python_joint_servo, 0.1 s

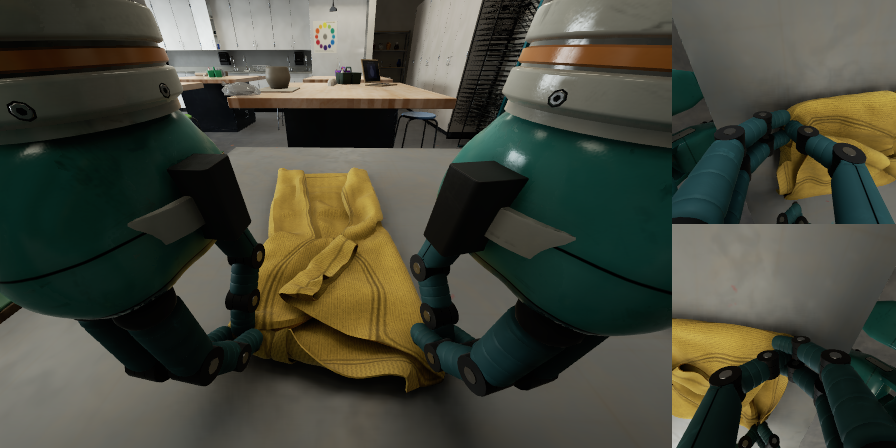R joints 124 44 -116 141 72 -52 -70, 276 -76 37, 4 5 -100, -97 -25 -6, 0, tips 0 0 141, 12 -3 143, -12 -9 141. L joints 112 48 -104 140 -108 63 109, 281 74 38, 5 -5 -100, 98 -18 6, 0, tips 0 9 145, 12 -2 146, -12 0 147. Torso joints 441. Base. Head 0 35. Camera 193 0 197, 82 0 -57, 0 -100 0
right.servo_j([2.163, 0.765, -2.016, 2.457, 1.254, -0.904, -1.225])
right.gripper.move(0.000)
right.move_thumb(0.000, 0.000, 0.141)
right.move_index(0.012, -0.003, 0.143)
right.move_middle(-0.012, -0.009, 0.141)
left.servo_j([1.963, 0.833, -1.813, 2.446, -1.878, 1.106, 1.894])
left.gripper.move(0.000)
left.move_thumb(0.000, 0.009, 0.145)
left.move_index(0.012, -0.002, 0.146)
left.move_middle(-0.012, 0.000, 0.147)
torso.move(0.441)
base.move(0.000, 0.000, 0.000)
head.move(0.001, 0.611)

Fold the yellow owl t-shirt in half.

right.servo_j([2.206, 0.793, -1.999, 2.463, 1.328, -0.899, -1.273])
right.move_thumb(0.000, 0.017, 0.130)
right.move_index(0.012, -0.017, 0.135)
right.move_middle(-0.012, -0.018, 0.135)
left.servo_j([1.997, 0.860, -1.782, 2.452, -1.809, 1.111, 1.861])
left.move_thumb(0.000, -0.016, 0.129)
left.move_index(0.012, 0.018, 0.134)
left.move_middle(-0.012, 0.021, 0.134)
